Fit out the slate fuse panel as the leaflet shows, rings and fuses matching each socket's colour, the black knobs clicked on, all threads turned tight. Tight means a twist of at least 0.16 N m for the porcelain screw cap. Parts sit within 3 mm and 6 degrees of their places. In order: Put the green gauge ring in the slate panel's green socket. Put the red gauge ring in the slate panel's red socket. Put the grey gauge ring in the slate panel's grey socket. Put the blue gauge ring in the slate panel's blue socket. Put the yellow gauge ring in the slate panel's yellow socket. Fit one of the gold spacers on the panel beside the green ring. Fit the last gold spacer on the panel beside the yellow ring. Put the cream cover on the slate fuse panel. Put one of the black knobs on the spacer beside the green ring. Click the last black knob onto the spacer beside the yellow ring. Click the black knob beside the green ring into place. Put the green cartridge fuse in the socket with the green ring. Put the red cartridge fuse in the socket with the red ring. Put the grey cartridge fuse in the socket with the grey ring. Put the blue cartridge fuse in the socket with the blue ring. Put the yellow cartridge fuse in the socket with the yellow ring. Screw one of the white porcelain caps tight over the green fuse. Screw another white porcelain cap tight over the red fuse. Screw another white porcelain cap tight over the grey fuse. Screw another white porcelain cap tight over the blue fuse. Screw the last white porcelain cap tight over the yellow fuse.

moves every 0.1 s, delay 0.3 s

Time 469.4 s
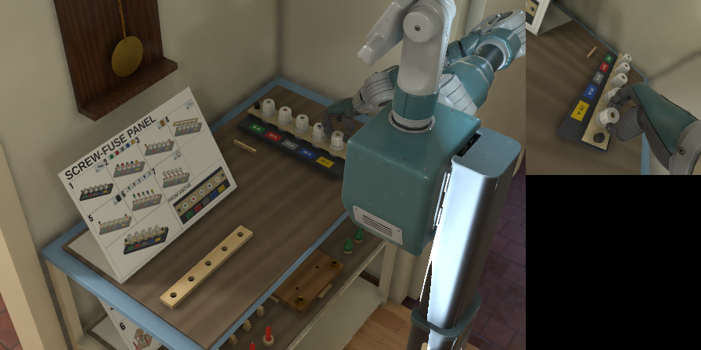C542 R554805623500600500424500565027t510526624i524567625m507569625r490543556l478542551e642711597

Rt506510498i499495499m499495499
Rt500499500i500501500m500501500
Rt500499500
Rt500499500i500502500m500502500
Rt500499500i500502500m500503500
Rt501495500i500505500m500505500r500499501l500500501
Rt503493500i500506500m500505500r500498504l501498503
Rt504495500i500503500m500502500r500499503l501497504
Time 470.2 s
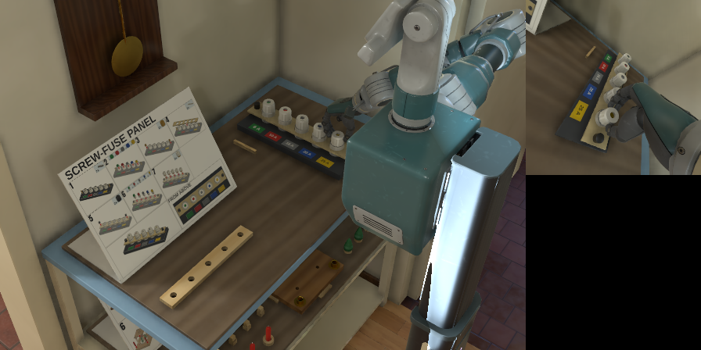C542 R554805624500600500425500566032t510524624i524570625m507571625r490543556l478542551e642711597

Rt503499500r500499506l500499504
Rt502501501m499501501l500500503
Rl500500503
Rt501500500r500500502
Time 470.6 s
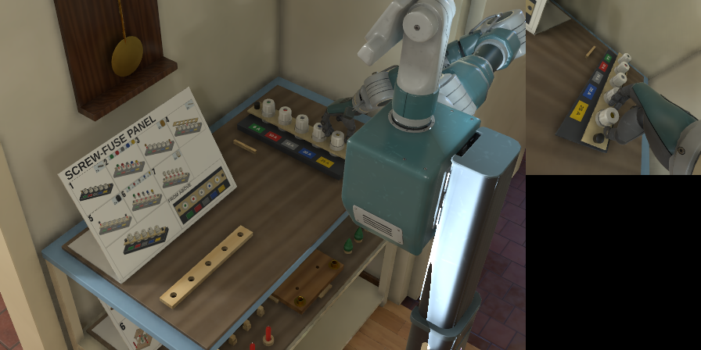C542 R554805623500600500425500566042t513518624i524575625m507574625r490541559l479540555e642711597

Rr500500502l500500502
Rr500500502
Rl501500501
R501495499m501500500
R501487499
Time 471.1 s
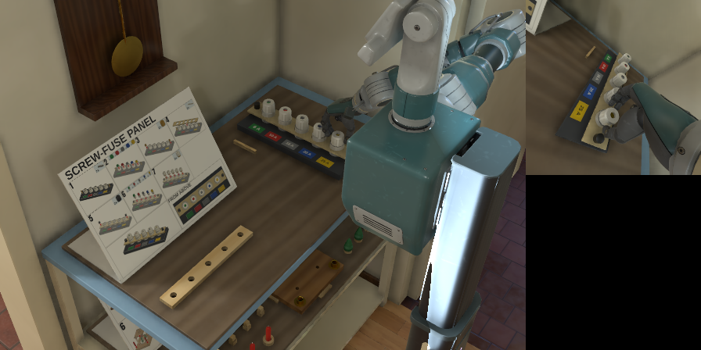C542 R554805623500600500425500566041t515519624i524574625m506575625r490541565l478540559e642711597

R501479498500502500500t500499500i500501500m500501500
R503477496500507500500
R505479494500512500500t500498500i500503500m500503500
R507485493500517500500m500502500
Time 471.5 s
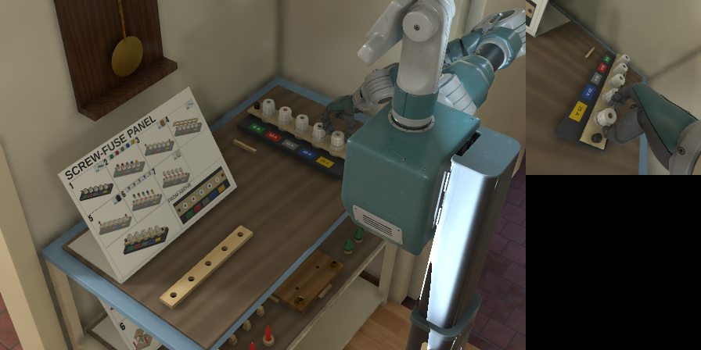C542 R554800623500600500426500567042t515518624i524575625m506575625r490541566l479540559e644709596

R507488492500519500500t500497500i500503500m500503500
R507490492501519500500
R508491492501519500500t501496500i500503500m500503499
R508492492500519500500m500502499
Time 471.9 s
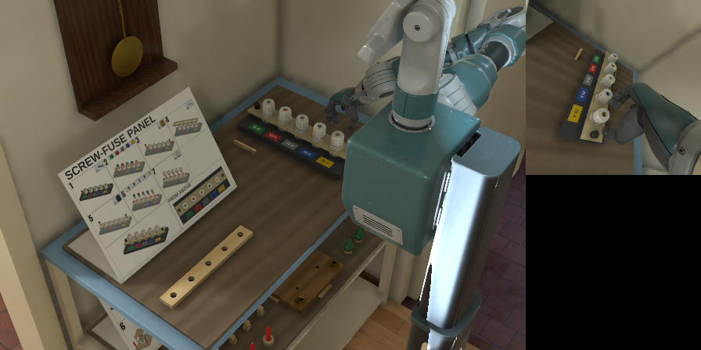C542 R557794621500600500441500581047t514516624i524578625m506578626r490541566l479540559e645706595

R508492492500519500500t500497500i500504500m500503500
R507492492500519499500t500498500
R508492492500519499500t500497500i500503500m500503500
R508493493500519500500m500502500
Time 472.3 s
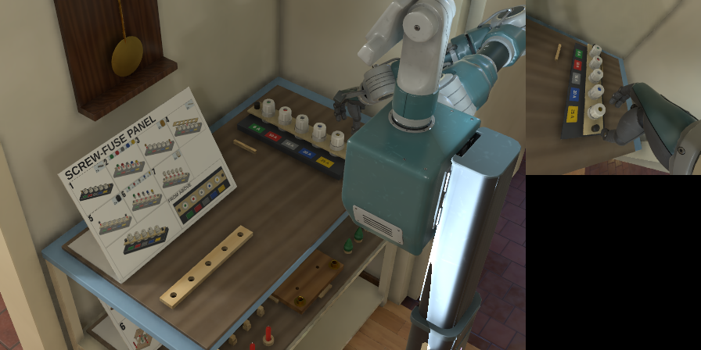C542 R560791619500600501464499593054t515512624i524581625m506581625r490541566l479540559e645706595

R508493492500519500500
R507494492500519500500
R507496492500518499500
R506500494500516499500
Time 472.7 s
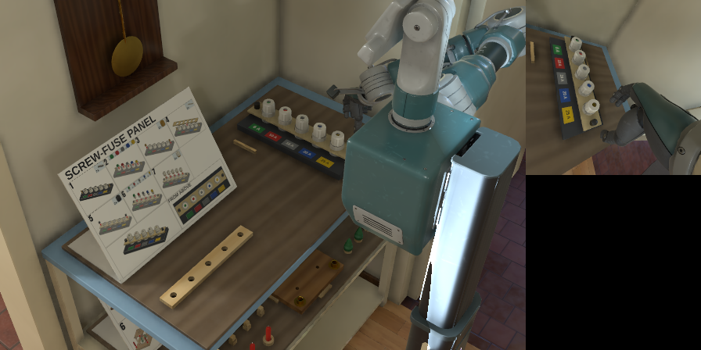C542 R563788616500600500490499600059t515510624i524584625m506584625r490541566l479540559e644708596

R505502495500512500500
R503502497500507500500
hold
hold
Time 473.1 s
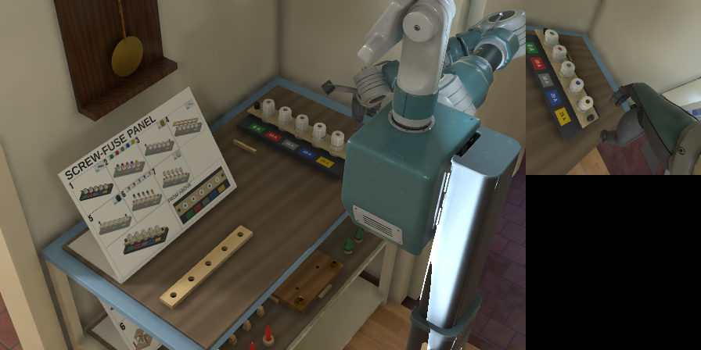C542 R566787614500600500512500599059t515510624i524584625m506584625r490541566l479540559e641711598

hold
hold
hold
hold
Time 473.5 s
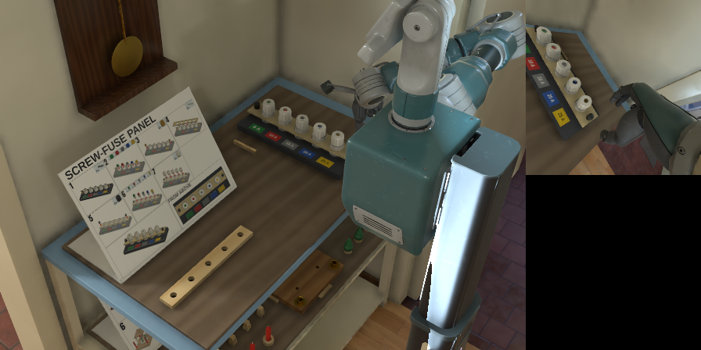C542 R566788614500600500515500599059t515510624i524584625m506584625r490541566l479540559e640711599

hold
hold
hold
hold
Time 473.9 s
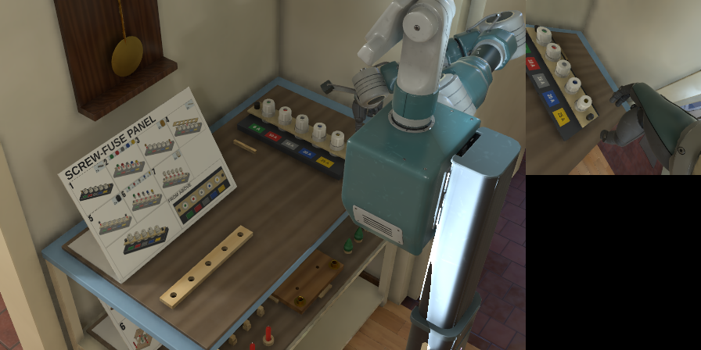C542 R566788614501600500515500599059t515510624i524584625m506584625r490541566l479540559e640711599

hold
hold
hold
hold
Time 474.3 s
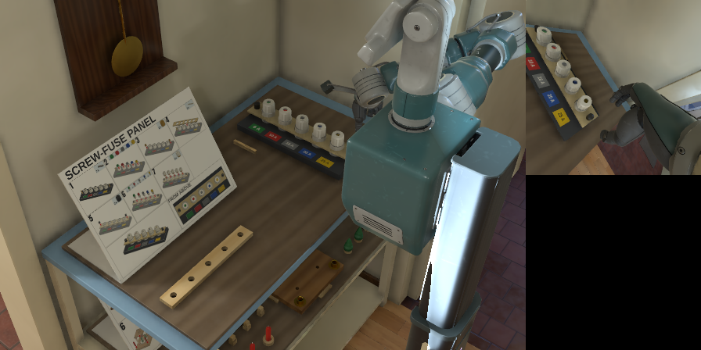C542 R566788614501600500515500599059t515510624i524584625m506584625r490541566l479540559e640711599

done
